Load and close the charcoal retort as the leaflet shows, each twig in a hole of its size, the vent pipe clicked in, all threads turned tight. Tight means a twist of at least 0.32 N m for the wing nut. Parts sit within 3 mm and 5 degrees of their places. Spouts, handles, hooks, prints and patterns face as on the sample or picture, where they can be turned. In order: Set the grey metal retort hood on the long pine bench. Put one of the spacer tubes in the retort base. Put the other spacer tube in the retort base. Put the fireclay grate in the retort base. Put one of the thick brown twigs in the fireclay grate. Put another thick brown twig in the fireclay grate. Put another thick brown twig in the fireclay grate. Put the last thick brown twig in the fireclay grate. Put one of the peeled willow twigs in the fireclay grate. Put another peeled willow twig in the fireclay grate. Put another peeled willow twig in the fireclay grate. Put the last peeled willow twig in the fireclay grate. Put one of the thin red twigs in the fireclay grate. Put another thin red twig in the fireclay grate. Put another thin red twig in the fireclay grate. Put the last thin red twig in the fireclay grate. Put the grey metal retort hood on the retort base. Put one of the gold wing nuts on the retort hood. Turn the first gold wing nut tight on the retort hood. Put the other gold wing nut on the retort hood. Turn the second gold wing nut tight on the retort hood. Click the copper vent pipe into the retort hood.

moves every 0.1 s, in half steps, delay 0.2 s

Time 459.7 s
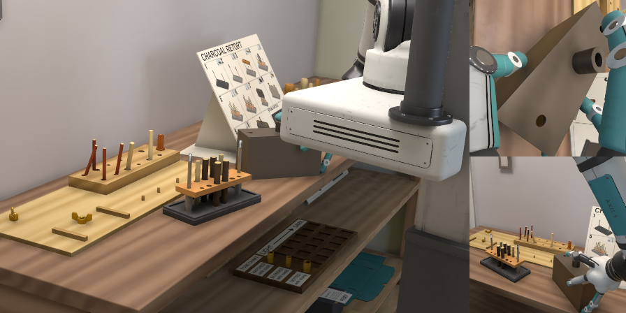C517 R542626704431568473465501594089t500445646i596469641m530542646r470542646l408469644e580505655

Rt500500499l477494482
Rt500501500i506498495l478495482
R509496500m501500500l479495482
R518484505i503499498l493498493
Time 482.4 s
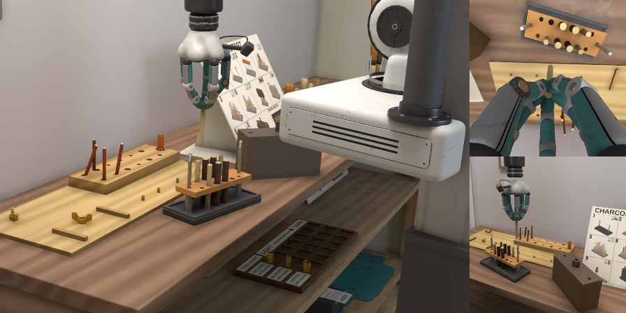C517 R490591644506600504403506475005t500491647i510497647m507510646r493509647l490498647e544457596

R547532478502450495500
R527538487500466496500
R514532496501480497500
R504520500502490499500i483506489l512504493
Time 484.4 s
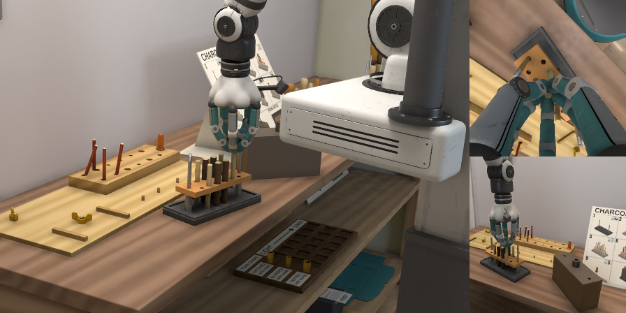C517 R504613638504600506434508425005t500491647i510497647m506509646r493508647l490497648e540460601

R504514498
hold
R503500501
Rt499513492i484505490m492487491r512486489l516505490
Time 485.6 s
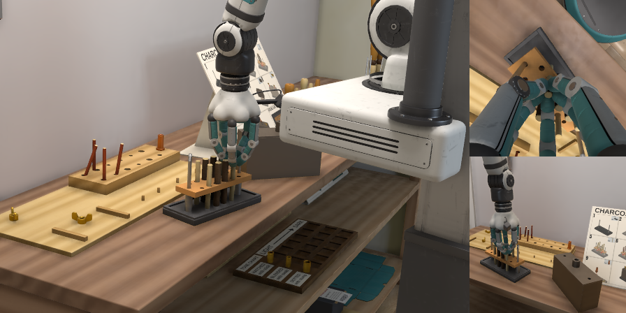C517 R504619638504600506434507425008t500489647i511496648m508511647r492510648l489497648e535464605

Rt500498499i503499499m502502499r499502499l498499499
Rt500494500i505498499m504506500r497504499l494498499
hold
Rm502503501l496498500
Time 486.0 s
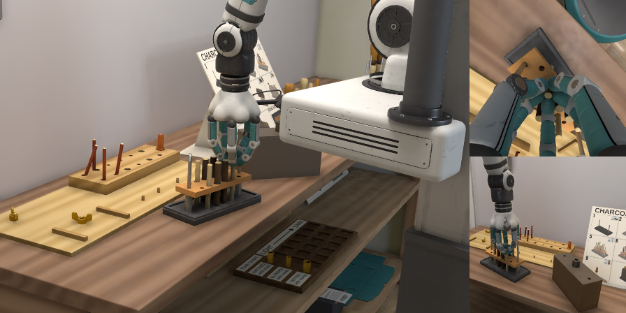C517 R504619638504600506434508425012t500487646i513496647m509512646r492511647l488497647e535464606

R502496499i501500500m500500501
R502488499m499498500
R502478499
R496464502501504502500
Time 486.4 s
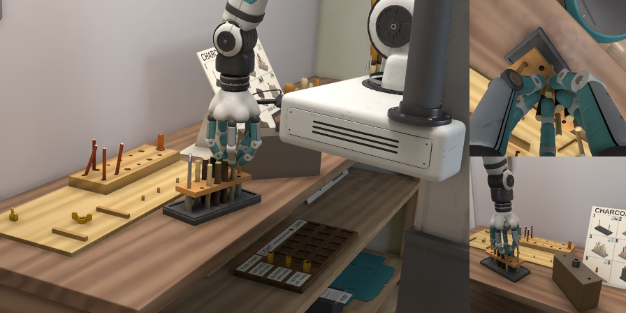C517 R504618638504600506434508425021t500483647i517495647m511516647r489514646l483495647e536464605

R486454507499508503500t500498500i501499500m501501500r499501500l498500500
R458456515498514501500i502499500
R431464523498522501500
R413474527499528503500i501500500
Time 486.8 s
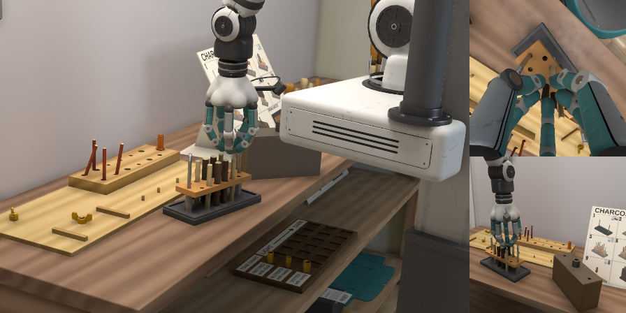C517 R502610639503600506431507428021t500482647i517494647m511515646r489515646l482494647e540461602

R408480530497532504500
R406484531498536505500
R406486531498538505500
R406486531497538504500
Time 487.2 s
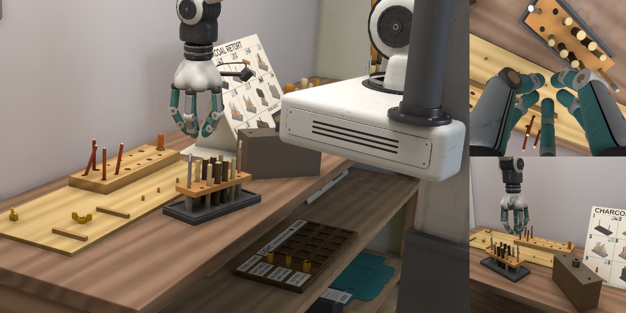C517 R482605645503600504417505445023t500481647i519494647m511516647r489515646l481494647e534464603

R406486531497538504500
R407486532498536505500
R409490532498532505500
R421502526499524503500
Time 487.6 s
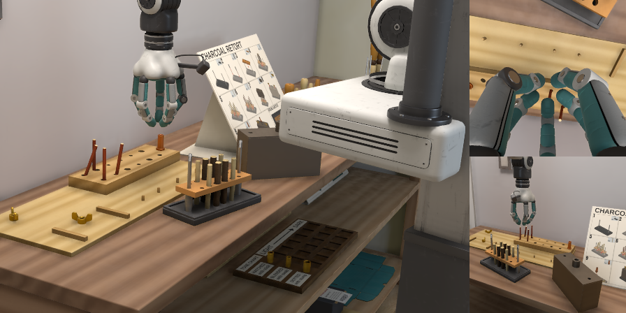C517 R461603651502600501404502471023t500481647i519494647m511516647r489516646l481494647e525472607

R439514520498518501500
R464520512499512503500
R487518506501506502500
R500510500501502502500
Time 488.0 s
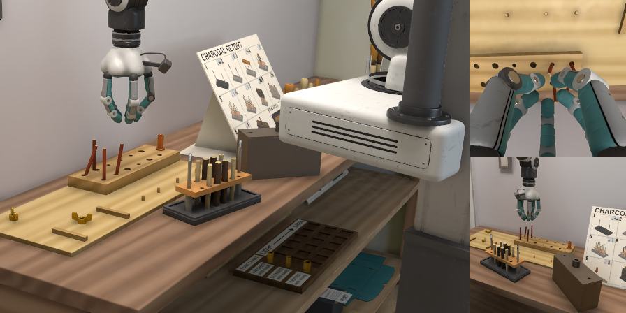C517 R445604656501600500401501488023t500481647i519494647m511516647r489516646l481494647e516482611

R502502499
hold
R503498501
R503500501
R503506501
R503514501
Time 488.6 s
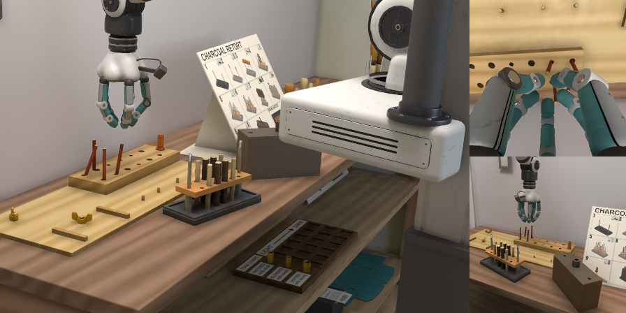C517 R444606657500600500401500490023t500481647i519494647m511516647r489516646l481494647e514485612

R504528498
R504542498
R502544499
R503540501
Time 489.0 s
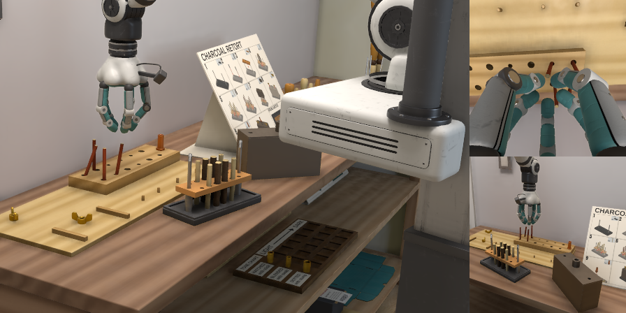C517 R444610657500600500401500490023t500481647i519494647m511516647r489516646l481494647e513487612

R500528500
R495518498t500502500i498500500m499499500r501499500l502500500
R489506496t500505500i495501500m497496500r503496500l505501500
R490498493t500505500
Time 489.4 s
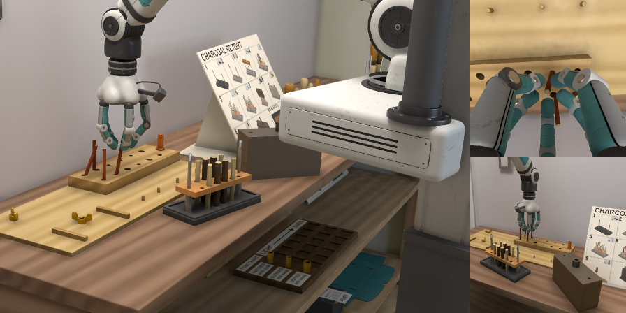C517 R444619657500600500401500490023t500481647i519494647m511516647r489516646l481494647e510492614

R494494496t500505500i495502500m497496500r503496500l505502500
Rt500505500i495502500m497495500r503496500l505502500
R503498501t500505500i495502500m497496500r503496500l505502500
Rt500506500i495502500m496495500r503496500l506502500
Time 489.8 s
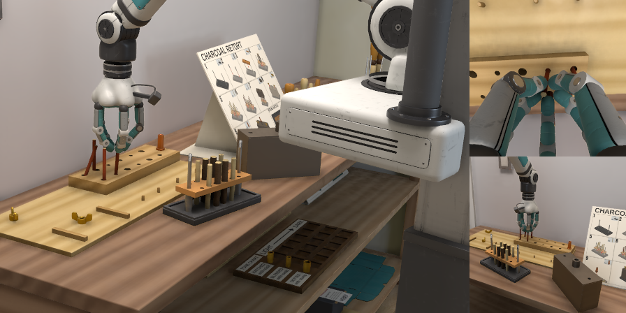C517 R441620656500600500401500490014t500486647i514495647m509512647r491512647l486495647e509493614

Rt500506499i494502499m496495499r504495499l506502499
Rt500507499i492502501m495493501r504494501l508502501
Rt500504498i492502500m496493499r503496498l507502500
Rt500507496i492502494m494491493r505492494l509503494
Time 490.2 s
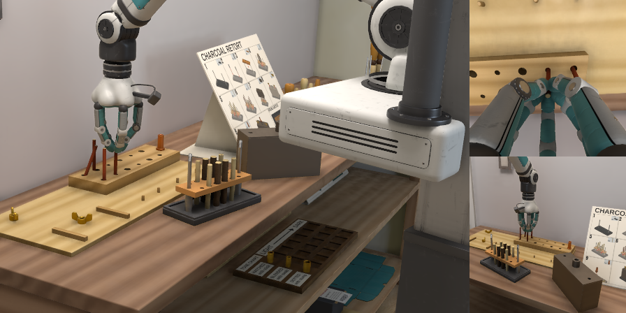C517 R441620656500600500401500490006t500490648i511497648m506509648r494509648l490497648e509493614

Rt500510493i487504488m491487487r508488489l514505488
R503490501t500509494i488504489m491489489r507489491l513505489
R503478501t500507496i490503493m493491492r506492494l510504492
R503464501i491503494r505492494
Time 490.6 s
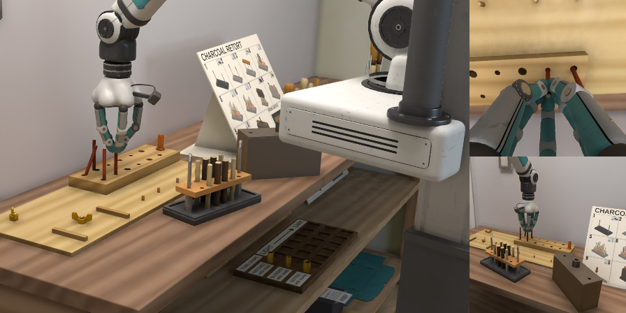C517 R441620656500600500401500490003t500492647i509497648m506508648r495508647l492497648e509493613

R505456497
R514450491500498500500
R525448484500496500500
R546450470500494500500
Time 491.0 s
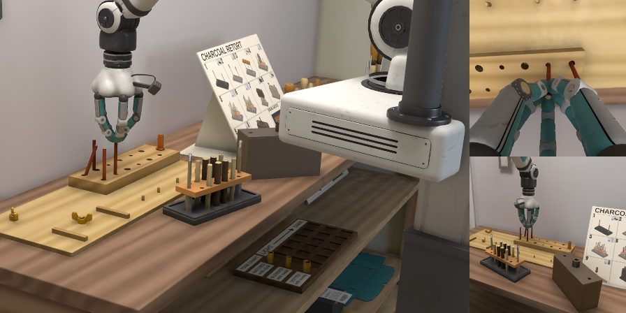C517 R441613656500600500401500490003t500492647i509497647m506508648r495508647l492497647e511489612

R567458453500494500500
R576466445500492500500
R579470443499490498500
R580472445499490498500
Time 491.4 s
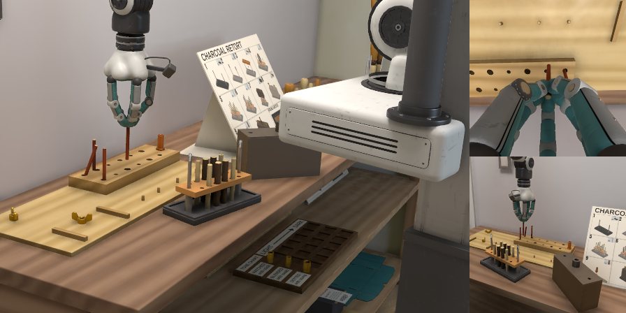C517 R452603648500600501401500485003t500492647i509497647m506508648r495508647l492497647e522473605

R580474445497490499500
R579474443498490501500t500508496i489504494m492489492r506490494l511505493
R578478444500490500500t500507496i491504495m493490493r505492495l509505494
R567492453499492498500i490504494m492489492r505491494l510505493
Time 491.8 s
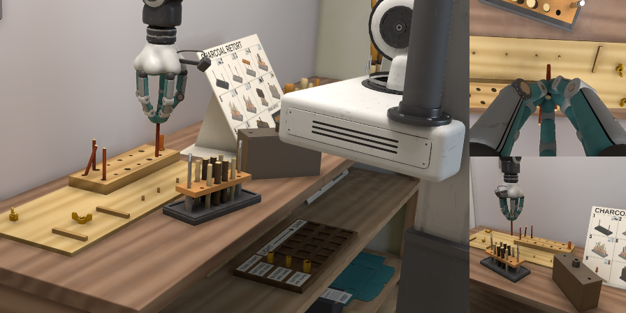C517 R467597637500600500402500479003t500492647i509497647m506508648r495508646l492497647e531464599

R552508465499496498500i492504495m493490493r505491495l509504494
R532518478499498498500
R515518491
hold
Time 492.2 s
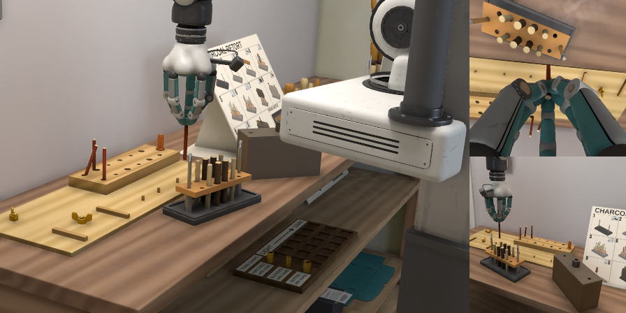C517 R481596626500600500404500473003t500492647i509498647m506508647r494508647l491498647e540458592

hold
R503498501
hold
R503500501
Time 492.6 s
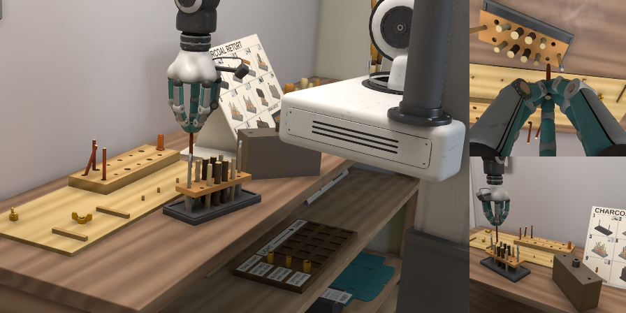C517 R483599625500600500404500473003t500492647i509498647m506508648r494508647l491498647e540458592

R504508503501500502500
R505518502
R504528500
R503534501
R503530501
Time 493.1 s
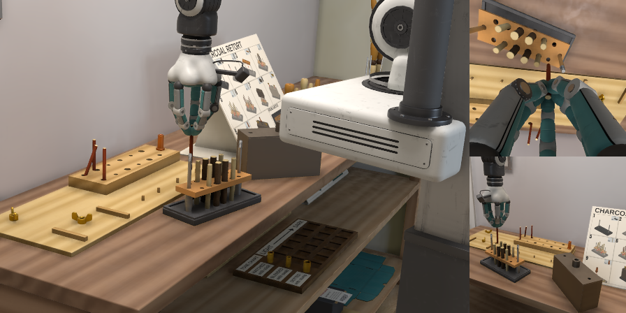C517 R483601625500600500404500473003t500492647i509498647m506508648r494508647l491498647e539459593

R503524501
R504524500
R503530501
R503542501t500506497m492490493r506490494l510505494
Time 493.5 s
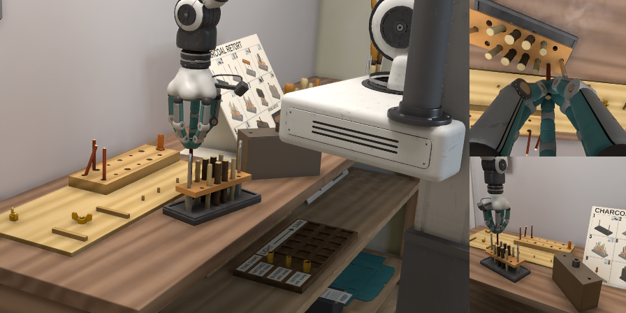C517 R483608626500600500404500473003t500492647i509498647m506508648r494508647l491498647e534461596

R502548499
R504536498
R504520500
R504508500
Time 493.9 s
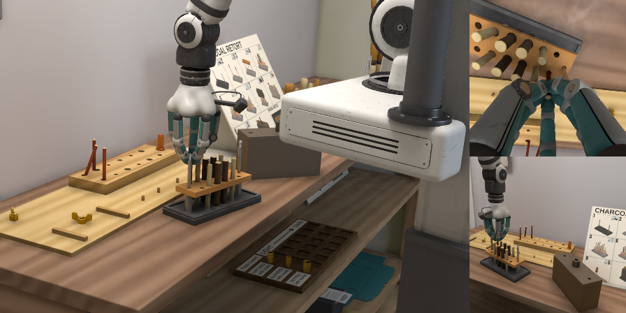C517 R483617626500600500404500473003t500492647i509498647m506509648r494508647l491498647e528466599

hold
hold
hold
Rt500505497i494503496m494493494r504493495l507504495
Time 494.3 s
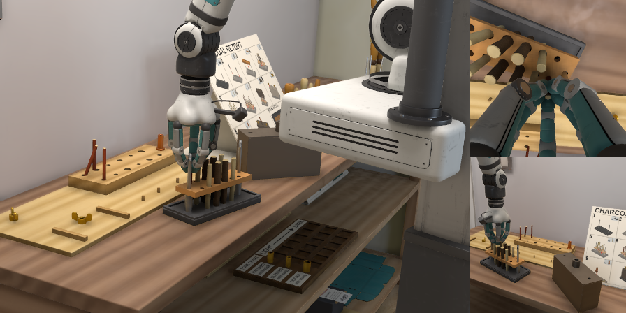C517 R483620626500600500404500473003t500492647i509498647m505509648r494508647l491498647e526468600

Rt500502499i498501499m498497498r502498498l503501498
Rt500499500i501500500m500501500r500501500l499500500
hold
Rt500499500i501500500m500501500r499500500l499500500
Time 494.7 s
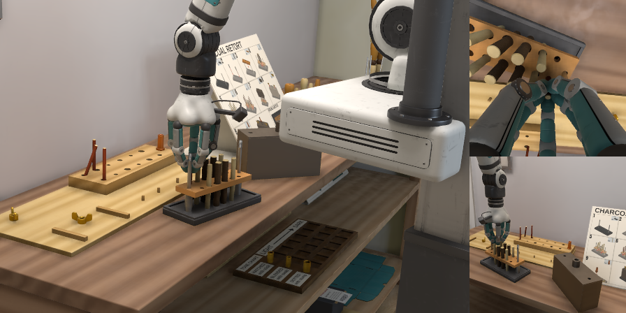C517 R483619625500600500404500473004t500491647i510498647m506509648r494509647l491497647e526468600

Rt500499500m501501500r499500500
Rt500497500i503499500m502502500r498502500l497499500
Rt500492499i505498499m504504499r496505499l494498499
Ri506498499r496506499
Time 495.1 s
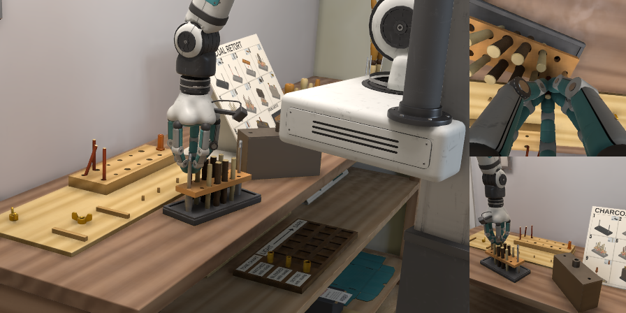C517 R483619625500600500404500473007t500490648i511497648m507510648r493510647l489497648e526468600

Rr498503499
Rt500499500i502499500r499501500l498499500
hold
R503496501
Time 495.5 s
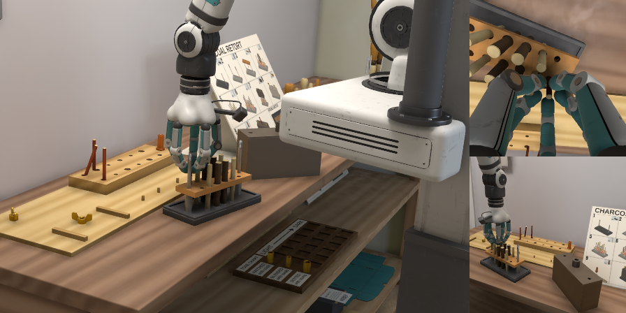C517 R483619625500600500404500473019t500482647i516495646m510514647r490514646l484495646e526468600

R503488501
R502474499
R502452499
R499434503t500498500i502499500m501501500r499501500l498499500
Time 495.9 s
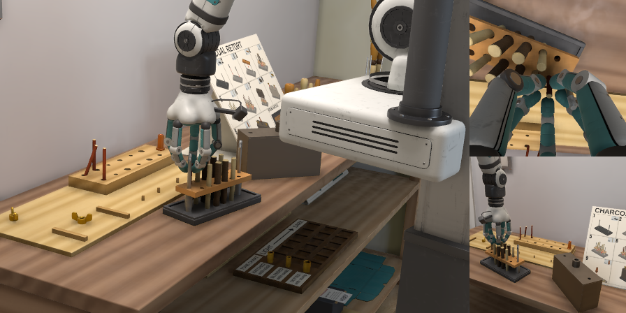C517 R483619626500600500404500473019t500483647i517495647m510514647r490514646l484495646e527467600

R483434510r499502500
R460444519
R433464531
R413480541500498500500
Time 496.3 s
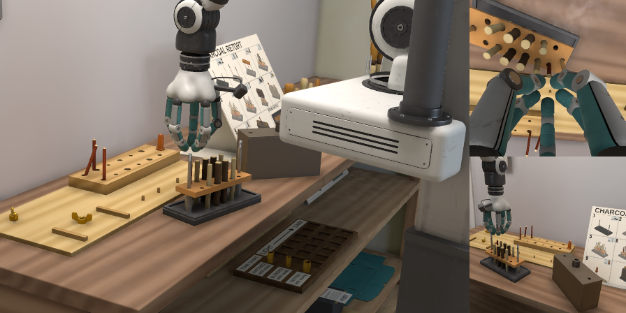C517 R480605627500600501404500473022t500481647i518494647m511515647r489515646l482494646e534461596

R402490546
R399494545
R401494544
R403496543
